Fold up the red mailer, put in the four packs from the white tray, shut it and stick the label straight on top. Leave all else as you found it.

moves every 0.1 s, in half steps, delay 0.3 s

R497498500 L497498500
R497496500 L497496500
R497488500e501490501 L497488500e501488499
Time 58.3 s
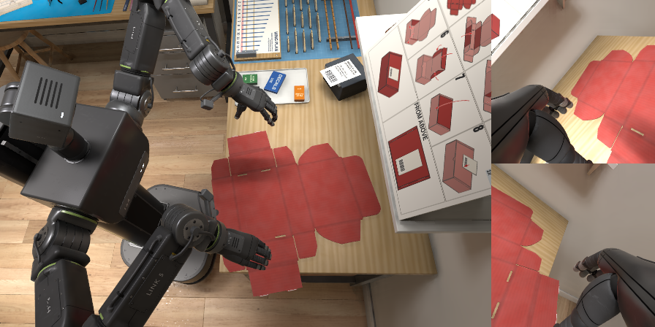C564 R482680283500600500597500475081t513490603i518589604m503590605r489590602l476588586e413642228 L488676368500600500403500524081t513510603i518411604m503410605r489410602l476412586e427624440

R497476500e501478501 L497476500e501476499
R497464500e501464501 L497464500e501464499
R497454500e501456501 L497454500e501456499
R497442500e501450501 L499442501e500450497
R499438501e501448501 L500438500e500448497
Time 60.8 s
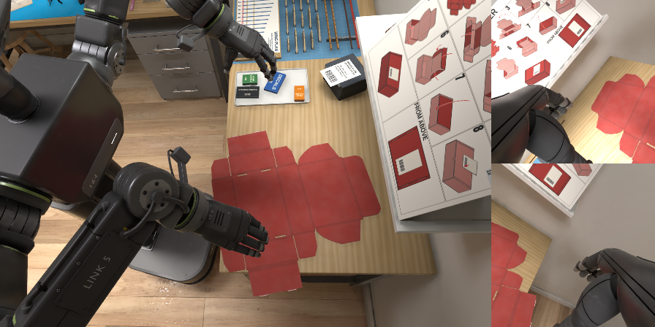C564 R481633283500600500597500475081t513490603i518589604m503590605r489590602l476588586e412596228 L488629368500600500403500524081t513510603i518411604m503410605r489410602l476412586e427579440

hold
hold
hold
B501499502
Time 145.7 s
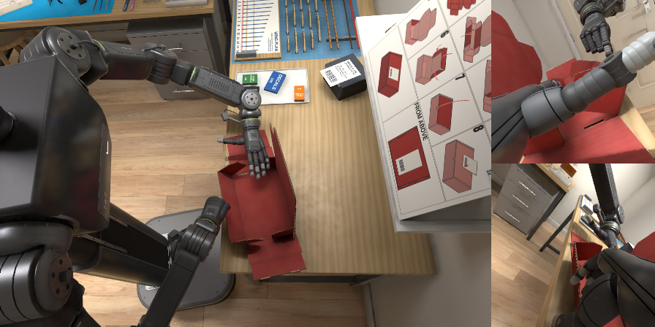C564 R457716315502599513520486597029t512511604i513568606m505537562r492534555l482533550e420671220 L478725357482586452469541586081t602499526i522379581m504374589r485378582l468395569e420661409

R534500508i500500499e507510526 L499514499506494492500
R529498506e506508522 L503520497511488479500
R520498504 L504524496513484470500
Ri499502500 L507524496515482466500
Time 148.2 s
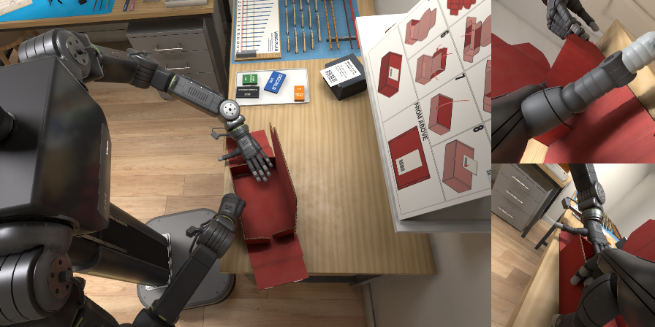C564 R467717317503599514521486597029t512511604i512567605m505537562r492534555l482533550e420676229 L485731357533589470469541586081t602499526i521378580m504374589r485378582l466396570e404665410

R506434455493522468500e398502515
R527440452491524465500e407504531
R558458448491524468500e436508543
R586474446489522472500e476510537
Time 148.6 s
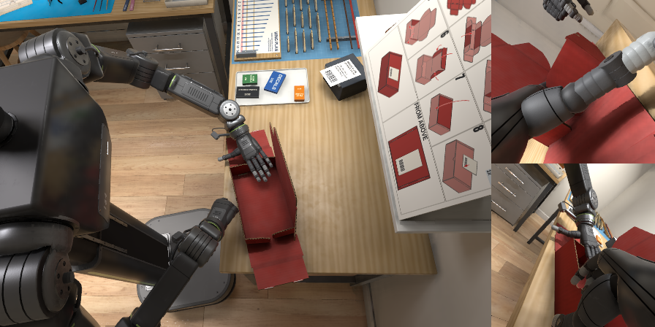C564 R464709311514598512526485595029t512511604i512568605m505537562r492534555l482533550e410675225 L485731357533589470469541586081t602499526i521378580m504374589r485378582l466396570e404665410

R600484444489520475500e513510521
R605486444489520475500e532508509
R608486444490520474500e533512519 L495516497
R607488446490518474500e529516530
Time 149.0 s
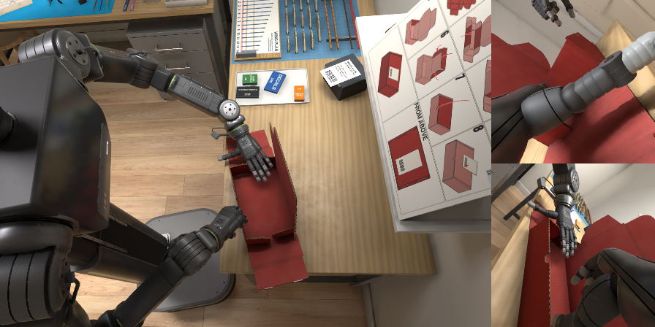C564 R475701301533594503536484592029t512511604i512568605m505537562r492534555l482533550e398676231 L485731357533589470468541586081t602499526i521378580m504374589r485378582l466396570e404665410

R599488455491516478500e535514531
R588492467493512483500e543510521
R575494482e546506516
R563498493498504494500e549506513
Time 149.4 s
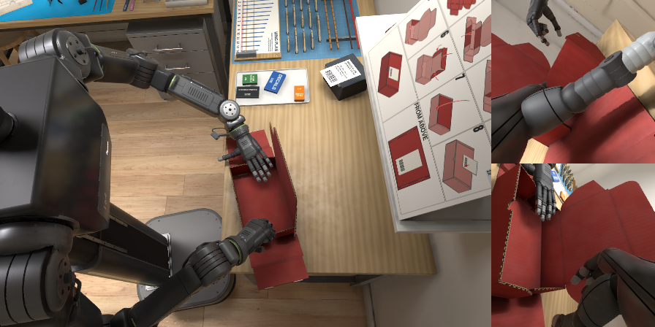C564 R494699291546588494544483588029t512511604i512568605m505537562r492534555l482533550e404678234 L485731357533589470469541586081t602499526i521378580m504374589r485378582l466396570e404665410

R555498502e547504511
R549500504
R534498502
R513500497
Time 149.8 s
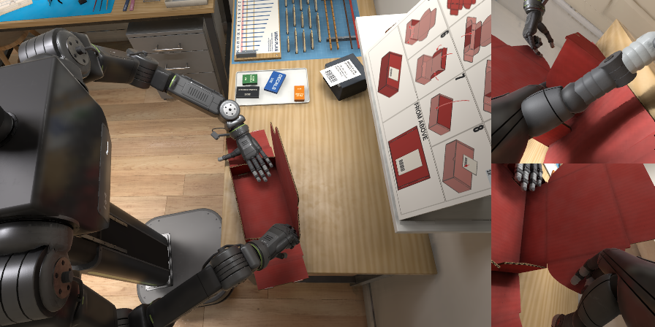C564 R508698288551585489547483587029t512511604i512567605m505537562r492534555l482533550e412679237 L485731357533589470469541586081t602499526i521378580m504374589r485378582l466396570e404665410

R481500479
R457500460501498501500i500502501
R452498449504490507500
R461496449506478513500e494462409
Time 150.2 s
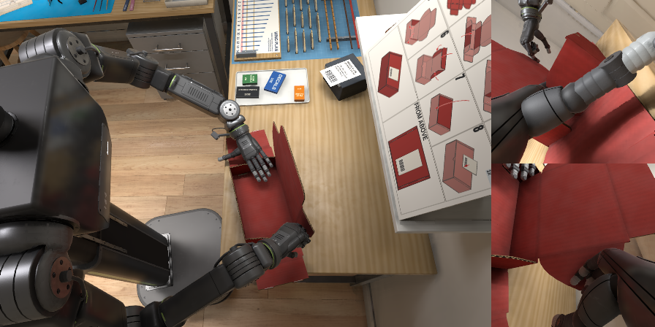C564 R513698288551585489547483587028t512511604i513566605m505537562r492534555l482533550e418679238 L485731357533589470469541586081t602499526i521378580m504374589r485378582l466396570e404665410

R476494457507470520500i500499500e527452401
R489492467509466522500e549444401
R496492471508466525500e558444417
R499492472510466526500
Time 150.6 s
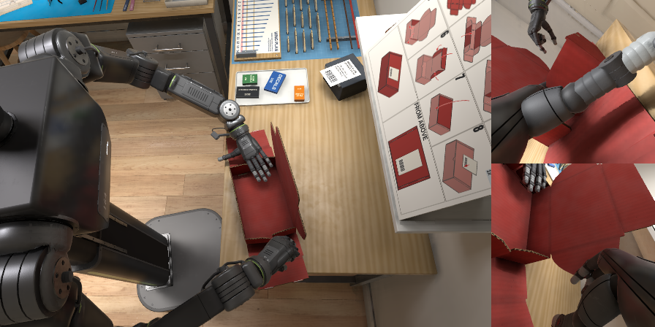C564 R505698280547588495540483590029t512511604i513568606m505537562r492534555l482533550e412676228 L485731357533589470468541586081t602499526i521378580m504374589r485378582l466396570e404665410

R499492472510466526500
R499492472511466525500
R499492474510466523500
R499492474510464523500
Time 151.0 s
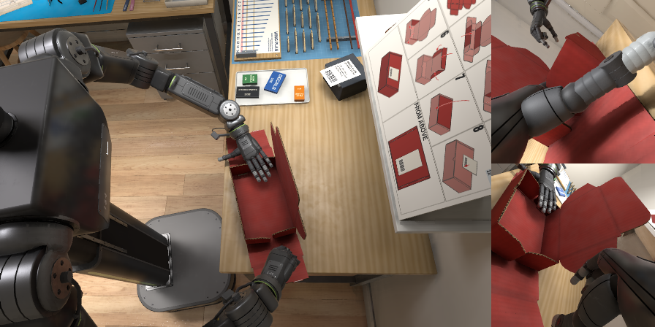C564 R504697275534594508523483596029t512511604i513568606m505537562r492534555l482533550e421666213 L485731357533589470469541586081t602499526i521378580m504374589r485378582l466396570e404665410

R499492474510464523500e552474489
R499494472511466525500e553468488
R497504463514468522500e548468487
R495518451519470521500e539472490
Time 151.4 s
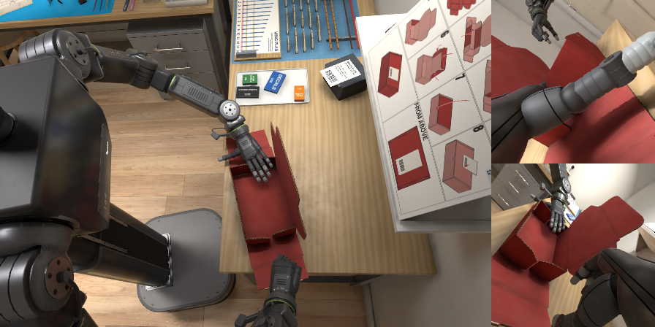C564 R503696270517597520505479598029t512511604i513568606m505537562r492534555l482533550e429661209 L485731357533589470468541586081t602499526i521378580m504374589r485378582l466396570e404665410

R491542441525480516500e525478489
R490564434526490509500e516482491
R492580446522496504500e517492501
R497582463515500502500e523500514
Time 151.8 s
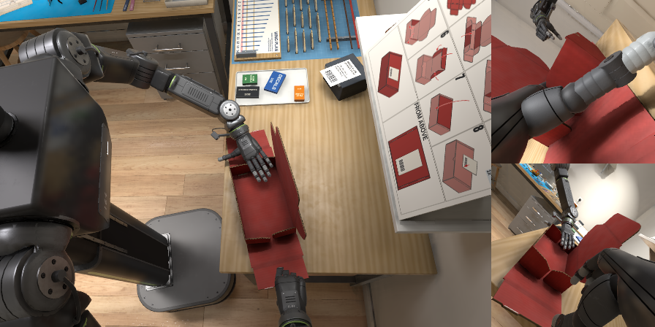C564 R502697263498595531489469594029t512511604i513568606m505537562r492534555l482533550e438656207 L485731357533589470469541586081t602499526i521378580m504374589r485378582l466396570e404665410

R501558483
hold
hold
hold
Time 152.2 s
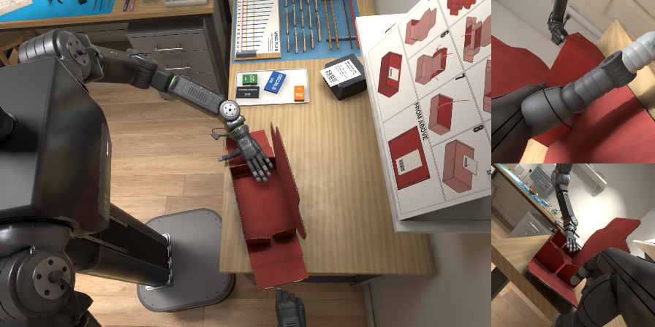C564 R501711255494590544488456589029t512511604i513568606m505537562r492534555l482533550e441654207 L485731357533589470468541586081t602499526i521378580m504374589r485378582l466396570e404665410

hold
hold
hold
R498498504
hold
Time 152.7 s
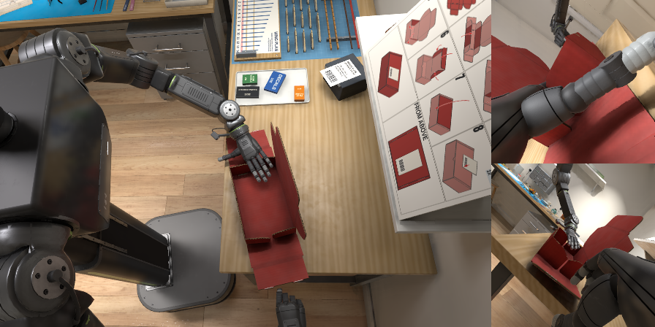C564 R501713254494590544488456589029t512511604i513568606m505537562r492534555l482533550e442655208 L485731357533589470469541586081t602499526i521378580m504374589r486378582l466396570e404665410

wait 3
Rt500498500i500503500m500500503r500500501
Rt500491501i502510500m499501517r500498510l500499503
Rt500484500i504514500m498519535r498507532l501500521
Rt500482498i505517498m498546537r497535544l498520538
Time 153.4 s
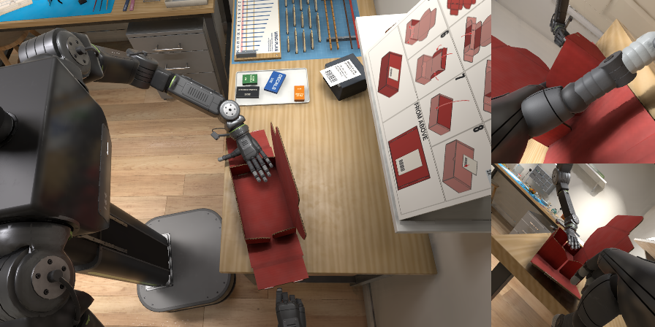C564 R501713255494590543488456589029t512511604i513568606m505537563r492534556l482533550e442655208 L485731357533589470469541586081t602499526i521378580m504374589r486378582l466396570e404665410

Ri503512498m499545523r497557533l494546534
Rm500533507r498547513l493553513
Rm500515500r501522500l496532498
Rr501508499l500513495
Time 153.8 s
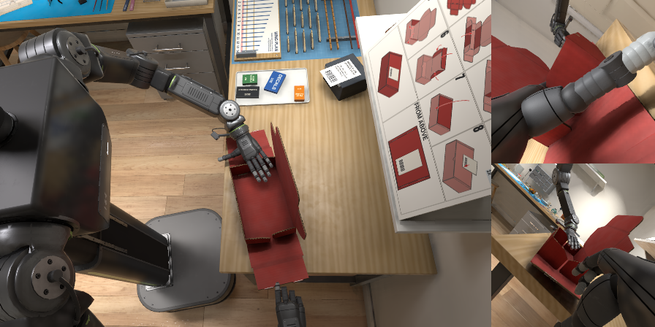C564 R501713255494590543488456589069t512494604i517585605m503566603r489552598l481541583e442655208 L485731357533589470469541586081t602499526i521378580m504374589r486378582l466396570e404665410

Rl500506497
Rm500501500
hold
hold
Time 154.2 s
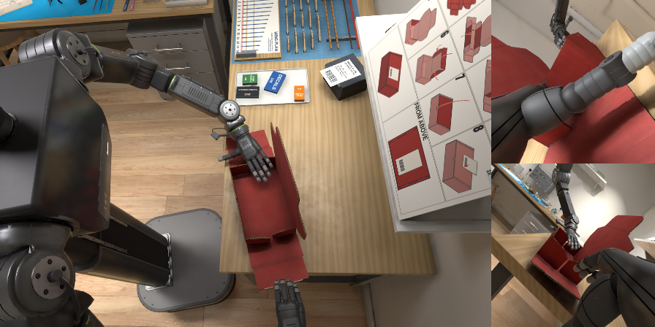C564 R501713255494590544488456589081t512490603i517589604m503589605r489589603l476585587e442655208 L485731357533589470469541586081t602499526i521378580m504374589r486378582l466396570e404665410

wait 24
R502514496490500498500t500510502i500492501m500497500r500497500l501498501e507492496
R505528490482498497500t500511502i500491501m500491500r500491500l501494503e516486497 Li501501501
R508538488476498497500t500510501i500492501m500488500r500489500l501492504e521482497
R508542488475498496500t500503500m501500500l500494503e520484498
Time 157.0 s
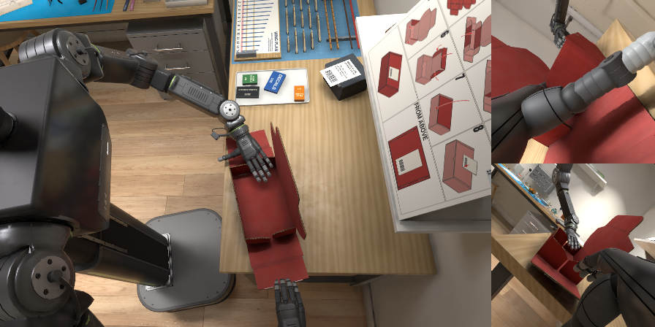C564 R501713255494590543488456589081t512490603i517589604m503589605r489590603l476588586e442655208 L485731357533589470469541586081t602499526i521378580m504374589r486378582l466396570e404665410

R505540493479500497500t500509500i500494500m501500500r500495500l500496502
R501536501485500498500t500501500i500498500m500497500r500499500l499500500
R498524515t501507500i500497500m500496500r500499500l500499501
R496512525t500497500i501500500m499496500
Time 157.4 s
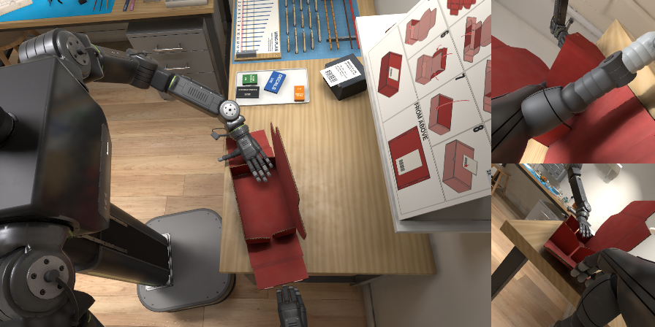C564 R502720252496595530486469594067t512501604i517579605m504582605r489579603l477580590e445652208 L485731357534589470469541586081t602499526i521378579m504374589r486378582l466396570e404665410

R491504532m500498500
R491500535i500501500
R491498538m500499500
R492496539503500500500 Li501500501
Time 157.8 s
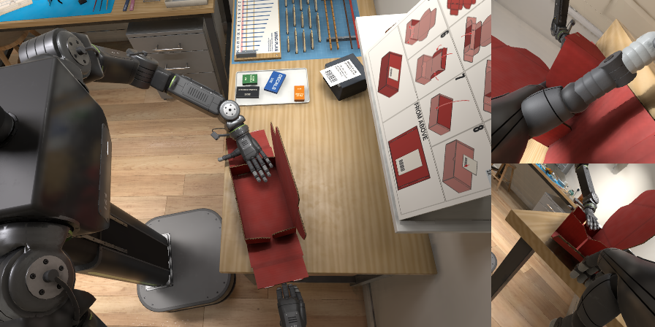C564 R502724254496597526486474596059t513505605i518576605m503577605r490578603l477578591e447653209 L485731357534589470469541586081t602499526i521378579m504374589r485378582l466396570e404665410

R490488540515500502500 Ll500502502
R491474538530500503500
R491466538539500505500
R491464538542500505500
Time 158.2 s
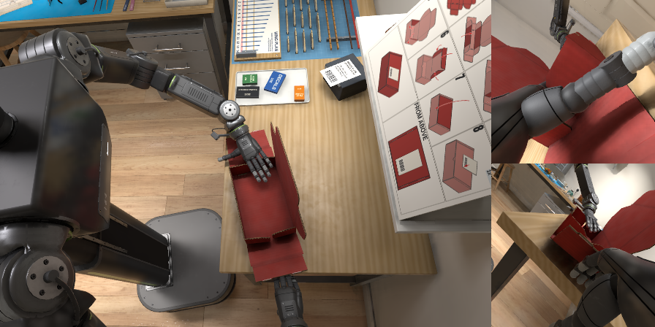C564 R501724261496596527486473595061t512502605i518577605m503576605r490577603l477578591e446654209 L485731357533589470469541586081t602499526i520377578m504374589r485378582l466396570e404665410

R490464543542500505500m500501500 Li501501501l501501502
R487466549541500507500e502514517
R484468560538500507500
R484472570534500505500
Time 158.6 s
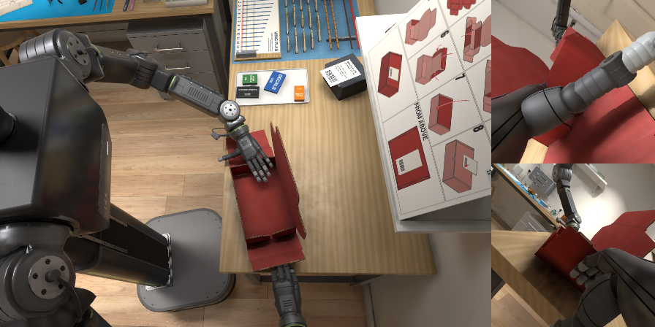C564 R499718268493587548488451586061t512502605i518577605m503576605r490577603l477578591e445656211 L485731357533589470468541586081t602499526i520377578m504374589r486378581l466396569e404665410

R481480575525500504500
R482488577515500502500 Li501500499
R483494574
R484498570499500499500
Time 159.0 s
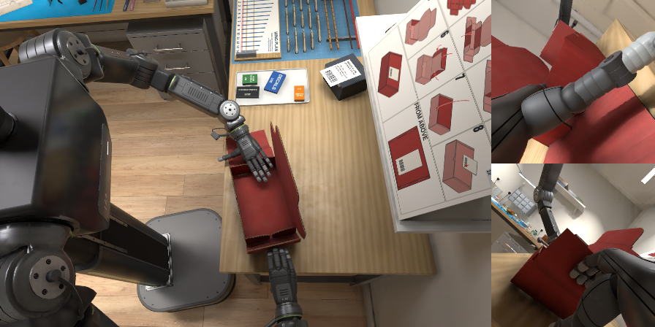C564 R496712279491574567490433573061t512502605i518576605m503576605r490577603l477578591e444660215 L485731357534589470469541586081t602499526i519378580m504374589r486378581l466395569e404665410

R485502564492500497500
R486506560485500498500
R488510556473500497500i500502500 Li501499499
R490512549466500495500
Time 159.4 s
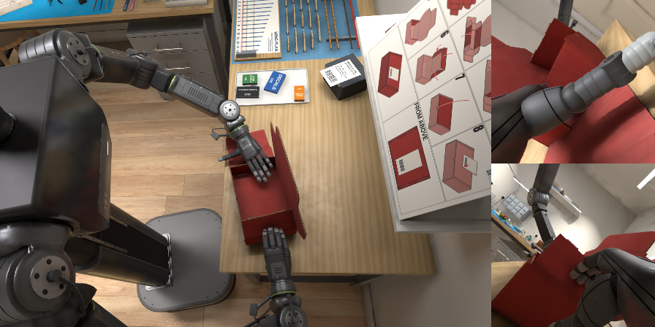C564 R494711292490572569490430571061t512502605i517575605m503576605r490577603l477578591e444663219 L485731357534589470469541586081t602499526i519378580m504374589r486378581l466395569e404665410

R494508532473500494500i501500500
Ri500499500 Ll500502502
hold
hold
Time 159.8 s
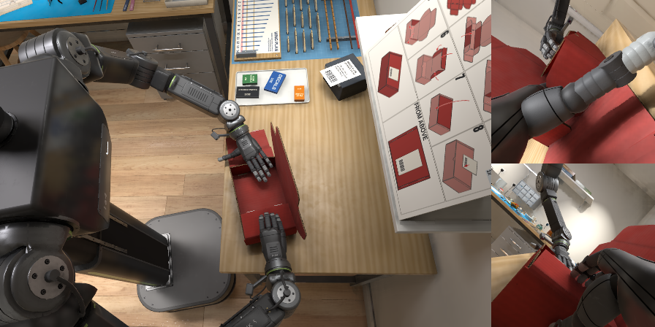C564 R492713301492582557488442581062t512502605i517577605m503577605r490577603l477578591e445662219 L485731357534589470469541586081t602499526i518377578m504374589r486378581l466395569e404665410

R498506504489500499500t500502500r500498500l500494501 Ll501501502
R497510505482500497500t500504500r500496500l500492501
R497512505476500497500t500504500l500493501
R498510504476500497500t501505500i500497500m500498500r500496500l500501500
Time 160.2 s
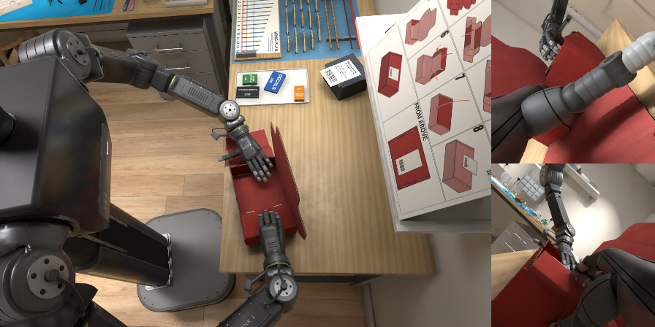C564 R492713302493584554488445583062t512502605i518577605m503577605r490577603l477578591e446661219 L485731357534589470469541586081t602499526i518377578m504374589r486378581l466396569e404665410

R500512503476500497500t501506500i500495500m500497500 L494510500
R500512503476500497500t501506500i500494500m500496500r500496500l500501500 L494506500
R499514499478500496500t500507500i500494500m500495500r500499500l500498500 L494502500
R499514499479500497500t500507500i500495500m500495500r500499500l500496500 L496500498
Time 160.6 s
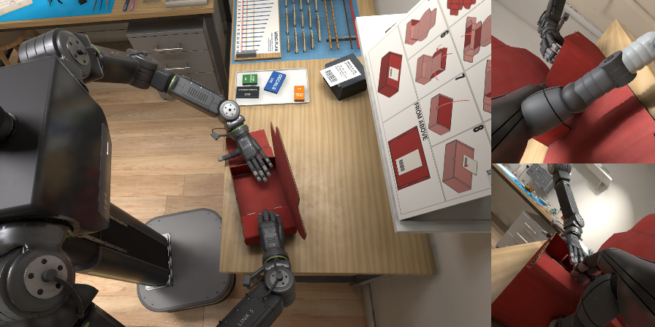C564 R491715302494591542487458590058t512506604i517575605m503576605r490573603l477572592e449659218 L485731357534589470469541586081t602499526i518377578m504374589r486378581l466395568e404665410

R500514497482500497500t500507500i500495500m500496500r500499500l500496500 L496496498
R499514499482500497500i500495500m500496500l500497500 L496494498
R497514497482498497500t500506500i500495500m500496500l500497500 Ll500501501
R496514496482498500500i500495500m500496500l500497500 L497496500
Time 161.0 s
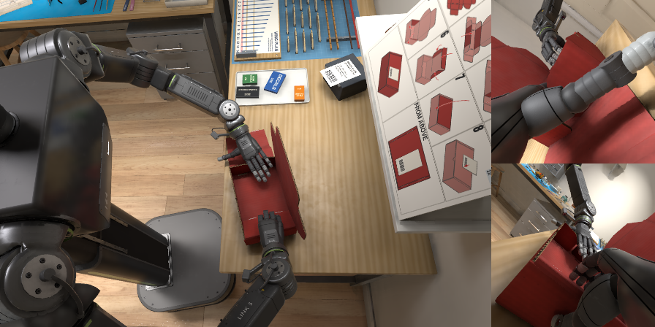C564 R492718302496596529486470595048t513511605i517571605m503572605r490571602l477570592e452657217 L484731357533590470469540586081t602499526i519377578m504374589r486378582l466396570e403665410

R496512496483496502500t500506499i500495499m500496499l500496500 Li501501501l500501501
R498512494487496503500t500506499i500495499m500496499r500499500l500496500
R496510493490496504500t501506499i500495500m500496500
R496510493491496502500t501507499i500496500m500496500l500498500 Ll500501501
